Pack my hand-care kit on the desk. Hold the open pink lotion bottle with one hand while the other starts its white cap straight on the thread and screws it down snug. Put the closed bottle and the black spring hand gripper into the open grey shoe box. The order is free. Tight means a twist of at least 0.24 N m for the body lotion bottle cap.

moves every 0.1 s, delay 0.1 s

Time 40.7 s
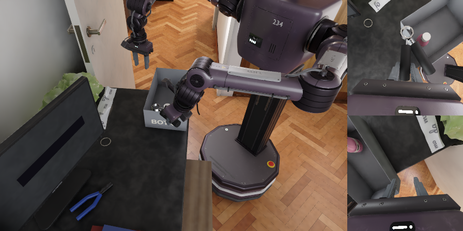C547 R463666486500600500412500548046e500582548 L498668412476592530578500562027e585595366

L498499560501513500500
L498499559501513501500
L498498559500513501500
L499499559500513500500
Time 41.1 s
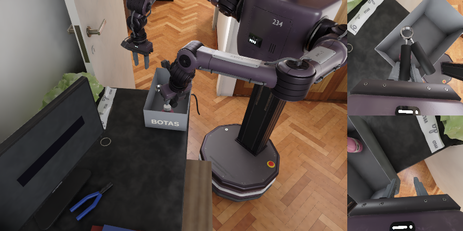C547 R463666486500600500412500548046e500581548 L497668435482592535588500547027e574595378

L499502558500513500500
L499514554501512500500
L499528545501510501500
L500545527501506501500
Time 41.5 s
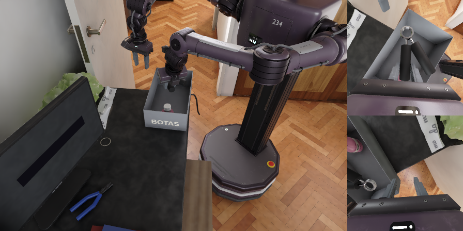C547 R463666486500600500412500548046e500581548 L496673459489592537595499530027e565598395

L501553511
L501549502500501500500
L502537499
L502525499e501518508
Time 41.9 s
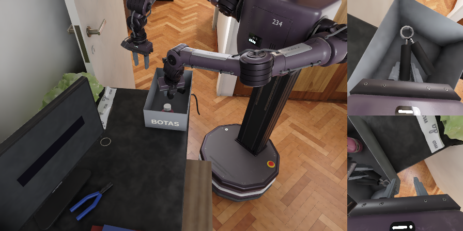C547 R463666486500600500412500548046e500581548 L495696465491592538597499525027e563608401

L502516500e502515506
L502507500
L502501499
hold
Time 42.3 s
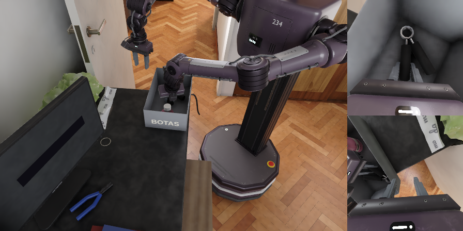C547 R463666486500600500412500548046e500581548 L495700465490592538597500526027e564612402

hold
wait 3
L502498499
hold
hold
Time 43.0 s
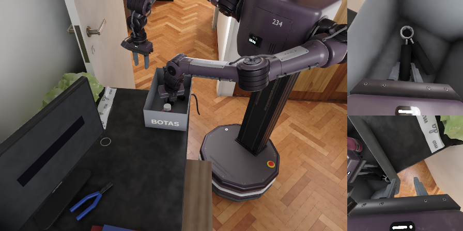C547 R463666486500600500412500548046e500581548 L495700464490592538597500526027e564612402

L502499500501500500510
hold
hold
hold
